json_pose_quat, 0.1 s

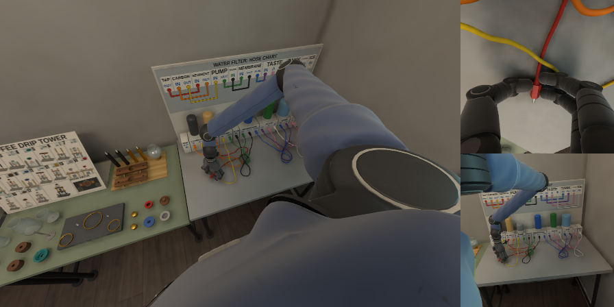R 615 -254 2, -1 3 -100, -89 -46 0, 9, tips 0 -19 158, 15 11 159, -15 14 160. Base. Head -34 52. Camera 119 -50 904, 51 -35 -79, -57 -82 0
{"arm": {"position": [0.615, -0.254, 0.002], "rotation": [0.008, -0.854, 0.519, 0.012], "gripper": 0.009, "thumb": [0.000, -0.019, 0.158], "index": [0.015, 0.011, 0.159], "middle": [-0.015, 0.014, 0.160]}, "base": [0.000, 0.000, 0.000], "head": [-0.601, 0.901]}

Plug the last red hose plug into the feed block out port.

{"arm": {"position": [0.615, -0.255, -0.001], "rotation": [0.009, -0.854, 0.519, 0.012], "gripper": 0.000, "thumb": [0.000, -0.011, 0.154], "index": [0.015, 0.005, 0.157], "middle": [-0.015, 0.008, 0.157]}}
